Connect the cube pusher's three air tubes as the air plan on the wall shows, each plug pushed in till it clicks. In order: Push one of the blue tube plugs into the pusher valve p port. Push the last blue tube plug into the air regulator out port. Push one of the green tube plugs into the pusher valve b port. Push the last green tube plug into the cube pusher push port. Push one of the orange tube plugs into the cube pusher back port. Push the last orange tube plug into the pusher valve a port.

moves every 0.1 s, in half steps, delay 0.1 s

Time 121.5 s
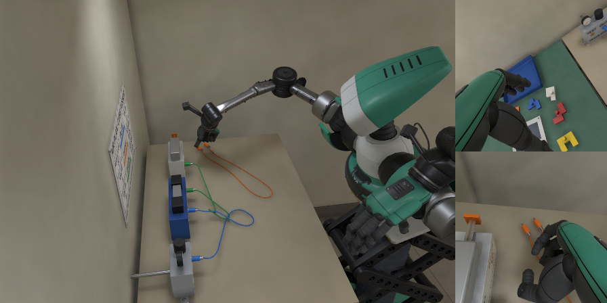C533 R464712592460592497526515595012t517527607i518566608m506543574r490539565l479538558e550655611 L568640390500600500597500524096t515512623i521394624m504394625r487393622l472396602e639660379

R508508560510536498500l500500501e490504492
R503520556510536498500e485504487
R500530551510534498500
R498540541509534496500
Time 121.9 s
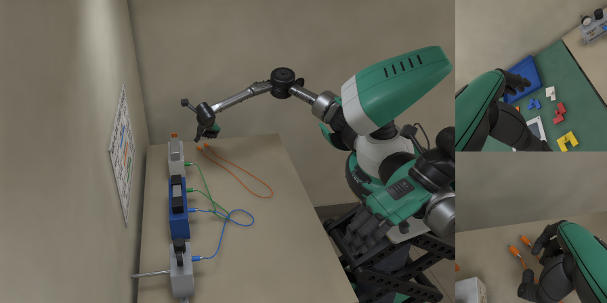C533 R465714605462592513550508586012t517527607i518566608m506543574r490540566l478539559e548655609 L568641390500600500597500524096t515512623i521394624m504394625r487393622l472396602e639660379

R496546531509532496500
R494546522507530496500
R493542516505524497500
R494536509504516499500
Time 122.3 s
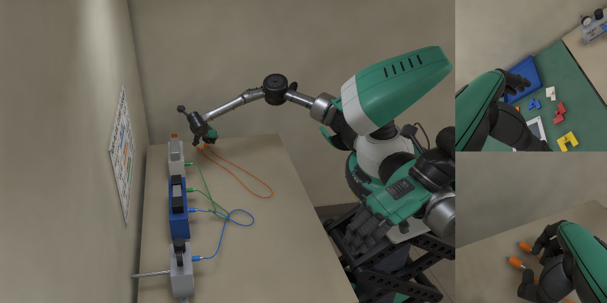C533 R465724612470591527568501573012t517527607i518566608m506543574r490540566l478539559e541659602 L568640390500600500597500524096t515512623i521394624m504394625r487393622l472396602e639660379

R497528505502508500500
R498518502
R498508502
hold
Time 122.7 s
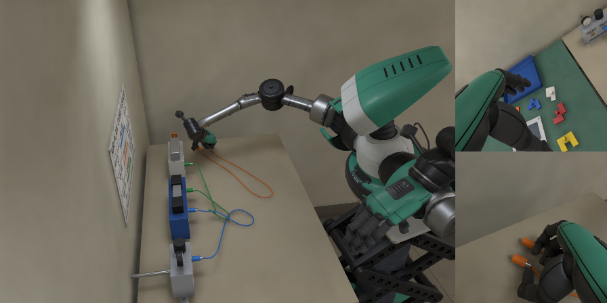C533 R464729613472591530572500569012t517527607i518566608m506543574r490540566l478539559e538662598 L568640390500600500597500524096t515512623i521394624m504394625r487393622l472396602e639660379

hold
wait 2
R499504504500502500500
R496510509
R494516509502502502500
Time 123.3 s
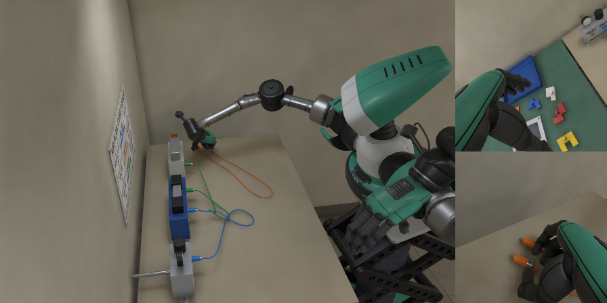C533 R463730614472591530573500569012t517527607i518566608m506543574r490540566l478539559e537663597 L569640390500600500597500524096t515512623i521394624m504394625r487393622l472396602e639660379

R494516509
R494514509
R495510505
R493510497
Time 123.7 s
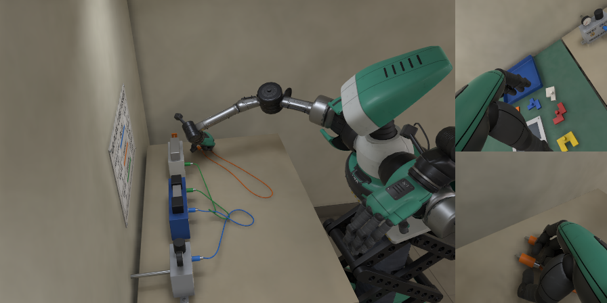C533 R462733616471591531573500568012t517527607i518566608m506543574r490540566l478539559e536665596 L568640390500600500597500524096t515512623i521394624m504394625r487393622l472396602e639660379

R493510493
R493510493
R495510495
R497510496
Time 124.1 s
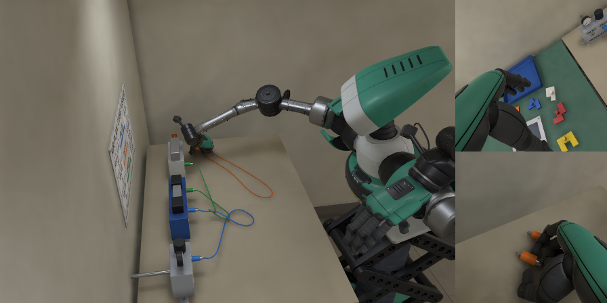C533 R460735615471591531573500568012t517527607i518566607m506543574r490540566l478539559e535666593 L568640390500600500597500524096t515512623i521394624m504394625r487393622l472396602e639660379

R498508498
R500504500
hold
Ri499500500m500501500
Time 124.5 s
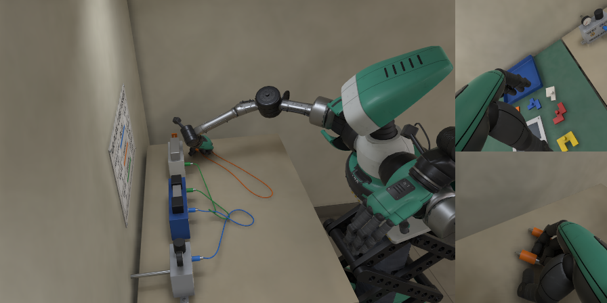C533 R460736614471591531573500568012t518528606i518566607m506543574r490540566l478539559e534667592 L569640390500600500597500524096t515512623i521394624m504394625r487393622l472396602e639660379

Rt500502500i500498500
Rt500505500i500496500
hold
Ri500496501
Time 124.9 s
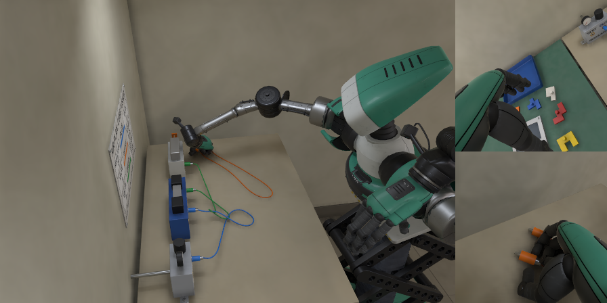C533 R460736614471591531573500568009t518530606i518564607m506544574r490540566l478539559e534667593 L569641390500600500597500524096t515512623i521394624m504394625r487393622l472396602e639660379

Ri500496501
Ri500496501
Rt499502500i500495500
Rt500499500i500499500
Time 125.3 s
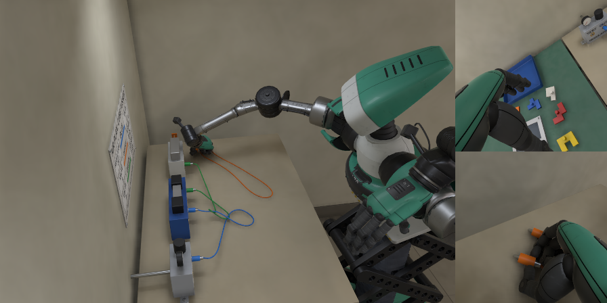C533 R460736615471591531573500568004t518533606i518560608m506544574r490540566l478539559e534667593 L569640390500600500597500524096t515512623i521394624m504394625r487393622l472396602e639660379

Rt500503498i501497498m500500498r500500498l501501499
Rt500506496i501494496m500500497r500500497l501501497
R500496500t501508496i502492496m500500497
R500488500t501508497i501492497m500500497r500500497
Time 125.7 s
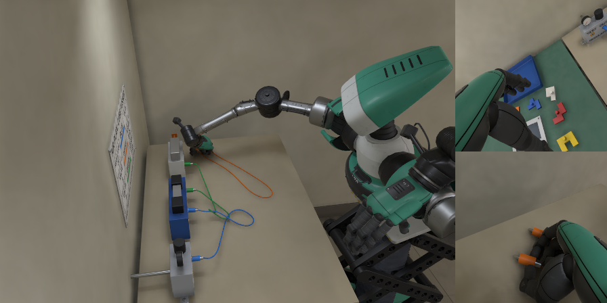C533 R460737615471591531573500568003t518534605i518559606m506544572r490540564l479539558e534667593 L569641390500600500597500524096t515512623i521394624m504394625r487393622l472396602e639660379

R502474502498496500500t501506498i501493498m500500497r500500497l501500498
R506464501496488503500t500504499i500496499m500500497l501500498
R511456502495478503500t500503499i500497499m500500497r500500497l500500498
R515454501495470505500m500500497l500500498
